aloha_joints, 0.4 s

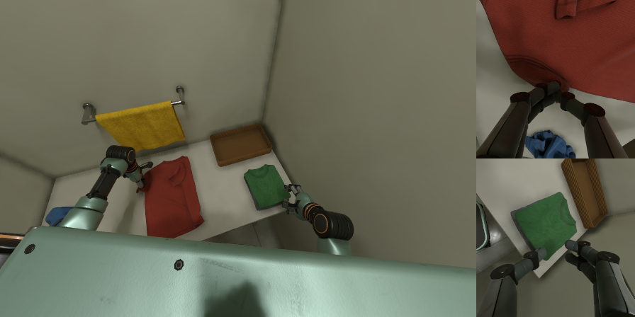R joints -36 -5 138 14 -66 -6, 360 -170 173, 60 25 -76, 80 -8 60, 28, tips 0 -23 145, 12 22 146, -12 22 146. L joints 1 38 84 29 -90 35, 401 507 65, -8 15 -99, -79 -61 -3, 0, tips 0 4 145, 12 -3 147, -12 -8 147. Torso joints 842. Base. Head 5 57. Camera 122 7 790, 54 5 -84, 9 -100 0
[0.020, 0.661, 1.472, 0.506, -1.578, 0.604, 0.00, 0.000, 0.004, 0.145, 0.012, -0.003, 0.147, -0.012, -0.008, 0.147, -0.635, -0.084, 2.415, 0.250, -1.148, -0.103, 0.22, 0.000, -0.023, 0.145, 0.012, 0.022, 0.146, -0.012, 0.022, 0.146, 0.842, 0.000, 0.000, 0.000, 0.087, 0.995]

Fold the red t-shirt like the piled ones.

[0.024, 0.653, 1.473, 0.491, -1.586, 0.602, 0.00, 0.000, -0.023, 0.126, 0.012, 0.021, 0.132, -0.012, 0.017, 0.134, -0.635, -0.082, 2.414, 0.251, -1.148, -0.102, 0.23, 0.000, -0.023, 0.146, 0.012, 0.022, 0.146, -0.012, 0.022, 0.146, 0.842, 0.000, 0.000, 0.000, 0.088, 0.995]
